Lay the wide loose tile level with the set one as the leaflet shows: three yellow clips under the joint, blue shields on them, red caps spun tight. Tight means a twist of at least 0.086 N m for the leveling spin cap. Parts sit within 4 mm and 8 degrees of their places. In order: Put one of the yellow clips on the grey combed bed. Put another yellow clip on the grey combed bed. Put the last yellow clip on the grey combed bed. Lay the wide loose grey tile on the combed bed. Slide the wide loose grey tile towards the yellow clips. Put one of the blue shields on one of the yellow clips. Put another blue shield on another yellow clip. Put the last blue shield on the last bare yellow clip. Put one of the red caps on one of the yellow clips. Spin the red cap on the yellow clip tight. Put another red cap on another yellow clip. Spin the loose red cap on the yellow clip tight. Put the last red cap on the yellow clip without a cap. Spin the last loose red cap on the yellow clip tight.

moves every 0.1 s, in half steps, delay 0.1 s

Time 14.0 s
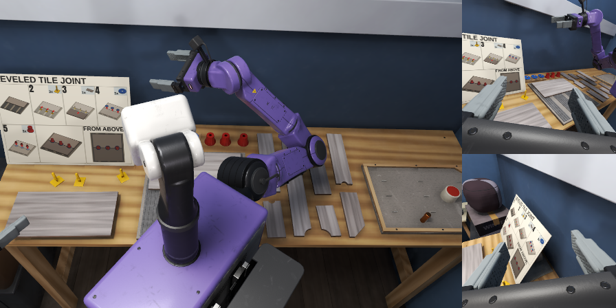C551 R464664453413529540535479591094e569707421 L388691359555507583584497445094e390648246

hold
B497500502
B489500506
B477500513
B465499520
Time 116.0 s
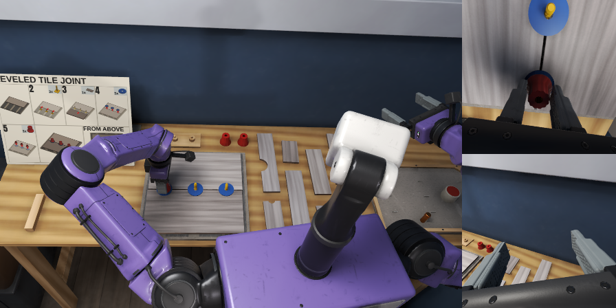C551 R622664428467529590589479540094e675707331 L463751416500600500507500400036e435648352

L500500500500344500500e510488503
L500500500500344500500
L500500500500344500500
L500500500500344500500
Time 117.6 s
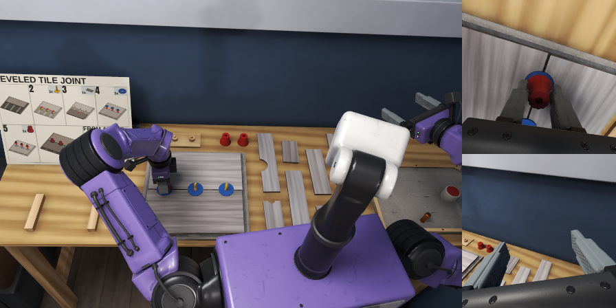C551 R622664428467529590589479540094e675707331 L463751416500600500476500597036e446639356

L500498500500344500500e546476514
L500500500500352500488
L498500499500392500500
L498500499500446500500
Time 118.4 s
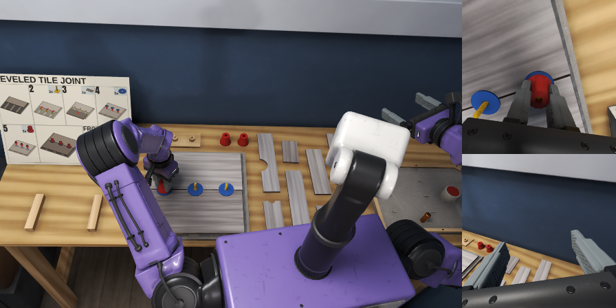C551 R622664428466529590589479540094e675707331 L463750416500600501417500556026e453635358

L500502500500654500500e459522489
L500502500500656500500
L500502500500656500500
L500502500501656498500
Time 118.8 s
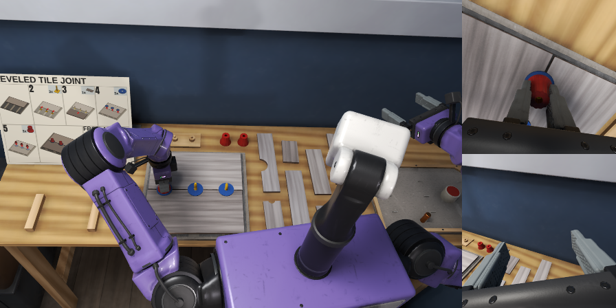C551 R622664428466529590589479540094e675707331 L463750416500600500484500599026e447638356

L500502500501654498500e472522489
L498502499501656498500
L498502499500656500500
L498502499500656500500
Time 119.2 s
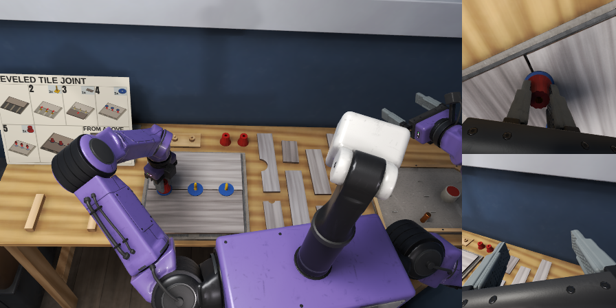C551 R622664428466529590589479540094e675707331 L463751416501600500561499579026e442642355

L498502499500656500500
L498502499500656500500e486516498
L498502499500656500500
L498502499500656500500
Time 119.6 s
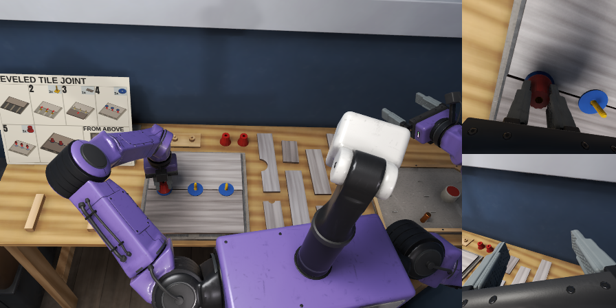C551 R622664428466529590589479540094e675707331 L463751416500600500600500508026e439645353

L498502499500654500500
L498502499500656500500
L498502499498656499500e493510499
L498502499498656499500
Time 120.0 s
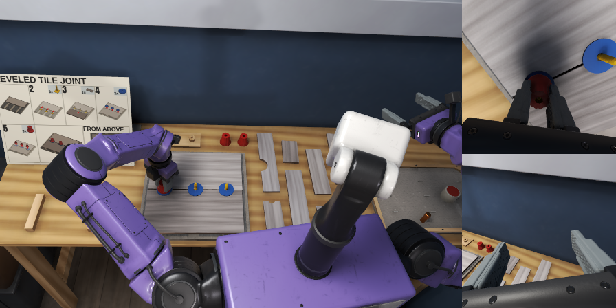C551 R622664428466529590589479540094e675707331 L463751416500600500573500432026e437647353

L498502499500656500500
L498502499500656500500
L498502499500656500500
L497502500500656500500
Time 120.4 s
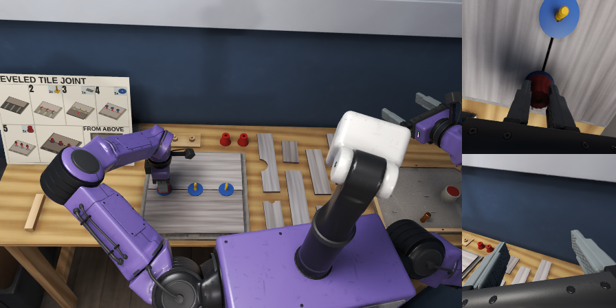C551 R622664428466529590589479540094e675707331 L463751416500600500499500400026e435648352

L499502502500654500500e497504500
L499502502500654500500
L499502502500656500500
L500502500499648502500
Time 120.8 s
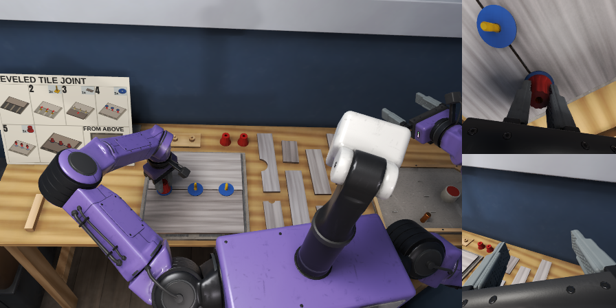C551 R622664428466529590589479540094e675707331 L463751416500600500426500432026e434650352

L500502500500610500500
L500502500500566500500
L498502499500528500500
hold
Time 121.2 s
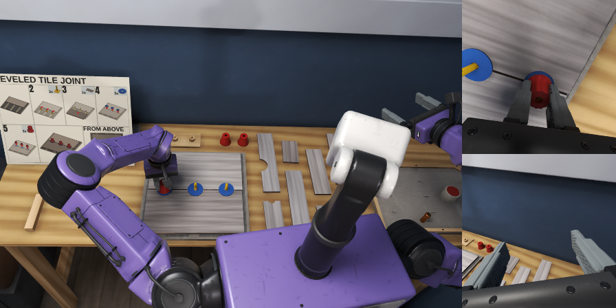C551 R622664428466529590589479540094e675707331 L463751416500600500401500483026e433651351

hold
hold
L500502500500454500510
L500502500500408500500
L500502500499366502500e509492505
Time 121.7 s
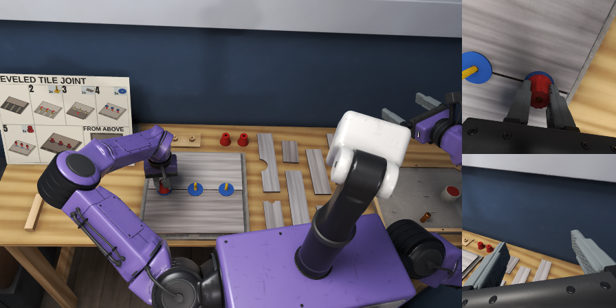C551 R622664428466529590589479540094e675707331 L463751416500600500402500483034e433651351

L499498502499350502500
L500498500500346500500
L500498500500346500500
L500500500500346500500e507492504
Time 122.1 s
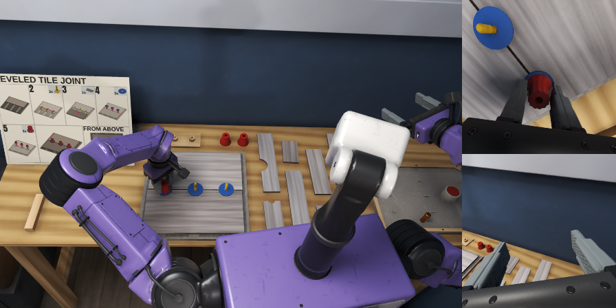C551 R622664428467529590589479540094e675707331 L463751416499600500438499421036e434650352

L500500500500346500500
L500500500500346500500
L500500500500346500500
L501500498500344500500e510488503
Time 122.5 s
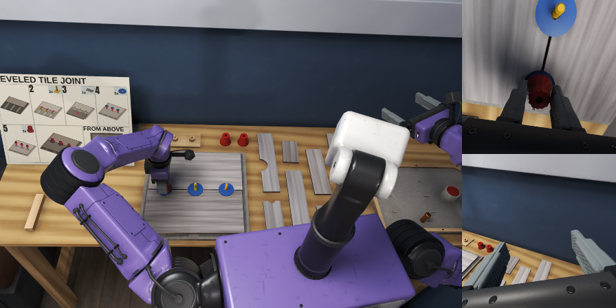C551 R622664428467529590589479540094e675707331 L463751416500600499515499401036e435649353

L500500500500344500500
L500500500499344502500
L500500500499346502500
L500500500499346502500e515486505
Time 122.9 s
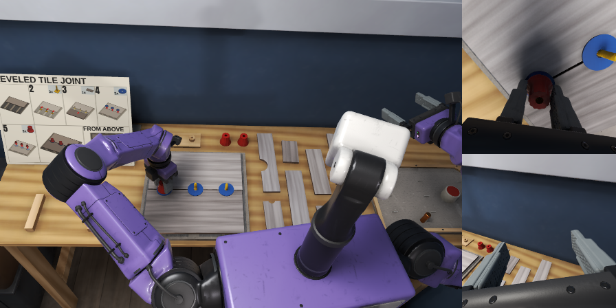C551 R622664428467529590589479540094e675707331 L463751416500600499583499444036e437647353

L500500500500346500500
L500498500500346500500
L500500500500344500500
L500500500500344500500e520480507
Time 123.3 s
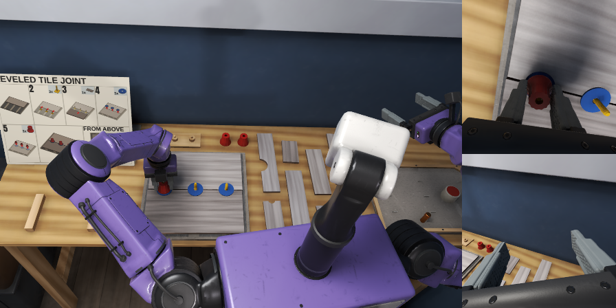C551 R622664428467529590589479540094e675707331 L463751416501600500597499523036e439645354

L500500500499344502500
L500500500499346502500
L500500500499346502500
L500500500500346500500
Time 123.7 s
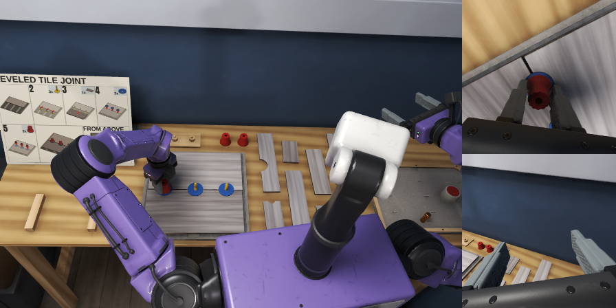C551 R622664428467529590589479540094e675707331 L463751416501600500549500587036e442642355

L500500500500346500500e531476510
L500500500500346500500
L500498500499346502500
L500500500499344502500
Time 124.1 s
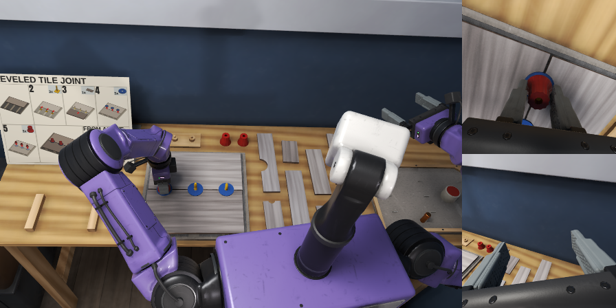C551 R622664428467529590589479540094e675707331 L463751416501600501470500595036e446639356

L500500500500352500485
L500500500500392500500
L500502500500498500500
hold
